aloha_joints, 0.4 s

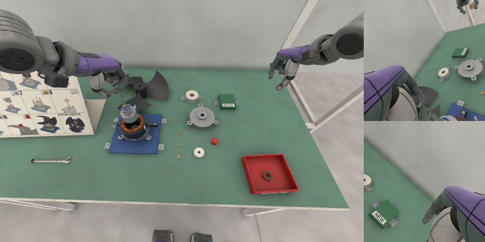R joints 86 64 -71 104 65 -61 29, 530 -268 202, 0 0 -100, 97 23 0, 22, tips 15 21 124, 15 73 126, 7 43 74, -10 40 66. L joints 112 78 -100 130 71 -48 27, 420 209 226, 6 -5 -100, -85 53 -8, 0, tips 18 -36 107, 19 -54 109, 6 -45 63, -10 -43 56. Torso joints 504. Base. Head 4 55. Camera 115 6 537, 57 4 -82, 8 -100 0
[1.948, 1.366, -1.741, 2.267, 1.244, -0.833, 0.473, 0.00, 0.018, -0.036, 0.107, 0.019, -0.054, 0.109, 0.006, -0.045, 0.063, -0.010, -0.043, 0.056, 1.504, 1.119, -1.233, 1.818, 1.137, -1.060, 0.509, 0.23, 0.015, 0.021, 0.124, 0.015, 0.073, 0.126, 0.007, 0.043, 0.074, -0.010, 0.040, 0.066, 0.504, 0.000, 0.000, 0.000, 0.075, 0.962]

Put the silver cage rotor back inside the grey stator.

[1.931, 1.365, -1.746, 2.266, 1.222, -0.820, 0.480, 0.00, 0.021, -0.054, 0.095, 0.023, -0.037, 0.095, 0.006, -0.045, 0.063, -0.010, -0.043, 0.056, 1.503, 1.120, -1.233, 1.818, 1.137, -1.059, 0.509, 0.23, 0.015, 0.021, 0.124, 0.015, 0.072, 0.126, 0.007, 0.044, 0.073, -0.010, 0.040, 0.066, 0.504, 0.000, 0.000, 0.000, 0.076, 0.961]
